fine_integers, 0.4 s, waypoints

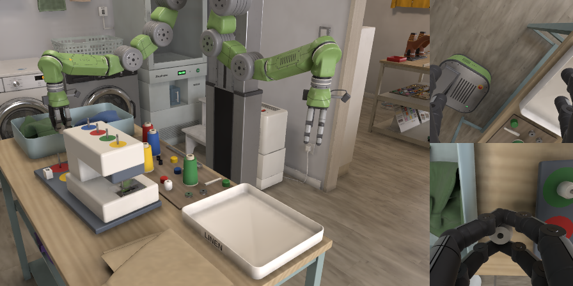R 606 -190 902, 0 0 -100, -6 100 0, 0, tips 20 -1 146, 18 5 146, -18 1 145, -18 -6 146. L 47 587 998, 0 0 -100, 84 55 0, 126, tips 18 74 147, 18 -74 147, -18 -74 147, -18 74 147. Base. Camera 983 1244 1422, -58 -72 -39, -78 62 1
60613,-19049,90239,-974,31392,58,0,2000,-104,14567,1842,490,14624,-1842,77,14502,-1842,-566,14590,4657,58697,99760,14931,27638,-22,12610,1842,7400,14657,1842,-7405,14655,-1842,-7405,14655,-1842,7408,14654,0,0,0

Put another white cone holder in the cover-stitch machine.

60539,-19162,90259,-982,31356,-6,0,1792,1009,13937,1842,-1370,13606,-1842,-1553,13514,-1842,1260,13663,4595,58570,99838,15056,27525,-13,12610,1842,7401,14657,1842,-7406,14654,-1842,-7406,14654,-1842,7408,14654,676,330,400
